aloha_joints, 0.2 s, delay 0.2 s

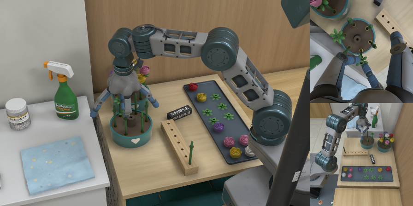R joints -8 -50 35 68 1 77 -121, 473 418 168, 0 0 -100, -100 4 0, 14, tips 0 -17 156, 107 0 151, 0 16 156, -107 0 151. Torso joints 534. Base. Camera -561 643 1059, 74 -24 -63, -29 -96 2
[-0.138, -0.873, 0.611, 1.191, 0.010, 1.342, -2.103, 0.09, 0.000, -0.017, 0.156, 0.107, 0.000, 0.151, 0.000, 0.016, 0.156, -0.107, 0.000, 0.151, 0.534, 0.000, 0.000, 0.000]

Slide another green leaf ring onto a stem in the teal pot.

[-0.127, -0.884, 0.620, 1.213, 0.008, 1.310, -2.101, 0.00, 0.000, -0.015, 0.155, 0.107, 0.000, 0.151, 0.000, 0.013, 0.154, -0.107, 0.000, 0.151, 0.534, 0.000, 0.000, 0.000]
